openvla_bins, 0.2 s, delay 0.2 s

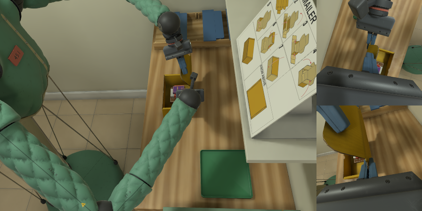R 143 -58 1273, 14 -19 97, 99 -3 -15, 3. L 112 -146 1225, 33 85 41, -94 25 25, 0. Base. Camera 1161, -12 -60 -79

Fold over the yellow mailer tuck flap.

128 128 128 128 128 128 2 120 135 137 128 128 128 0 128 128 128
